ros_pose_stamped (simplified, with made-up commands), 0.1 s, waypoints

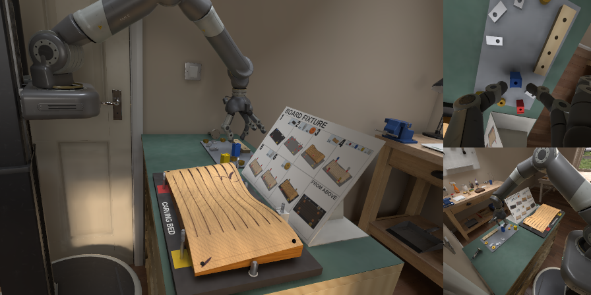R 697 -84 100, 8 1 -100, 99 7 8, 38, tips 0 -32 176, 30 122 160, 0 29 179, -30 124 157. Base. Camera 71 -995 407, 49 81 -32, 87 -49 9
pose: {position: {x: 0.6968, y: -0.0840, z: 0.0996}, orientation: {x: 0.682, y: 0.730, z: 0.029, w: 0.026}}
gripper: {position: 0.0378}
thumb: {thumb_x: 0.0000, thumb_y: -0.0318, thumb_z: 0.1759}
index: {index_x: 0.0303, index_y: 0.1218, index_z: 0.1596}
middle: {middle_x: 0.0000, middle_y: 0.0292, middle_z: 0.1786}
ring: {ring_x: -0.0303, ring_y: 0.1244, ring_z: 0.1570}
base: {forward: 0.0000, left: 0.0000, turn_left: 0.000}

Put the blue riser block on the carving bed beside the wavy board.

pose: {position: {x: 0.6963, y: -0.0835, z: 0.0858}, orientation: {x: 0.683, y: 0.730, z: 0.030, w: 0.027}}
gripper: {position: 0.0363}
thumb: {thumb_x: 0.0000, thumb_y: -0.0299, thumb_z: 0.1759}
index: {index_x: 0.0303, index_y: 0.1254, index_z: 0.1561}
middle: {middle_x: 0.0000, middle_y: 0.0268, middle_z: 0.1785}
ring: {ring_x: -0.0303, ring_y: 0.1242, ring_z: 0.1572}
base: {forward: 0.0001, left: 0.0000, turn_left: 0.000}
